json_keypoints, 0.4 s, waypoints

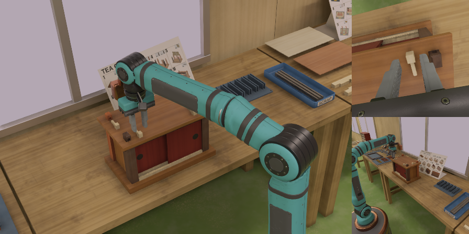R 575 265 1069, 0 0 -100, -17 99 0, 30. Base. Camera -668 596 2042, 75 -28 -59, -38 -92 -5
{"arm": {"points": [574.7, 264.2, 1188.8, 578.7, 240.0, 1068.7, 570.4, 289.1, 1068.8]}, "base": [0.0, 0.0, 0.000]}

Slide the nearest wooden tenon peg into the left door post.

{"arm": {"points": [575.9, 263.9, 1155.0, 579.9, 239.6, 1035.0, 571.6, 288.7, 1035.1]}, "base": [-0.1, 0.1, 0.000]}
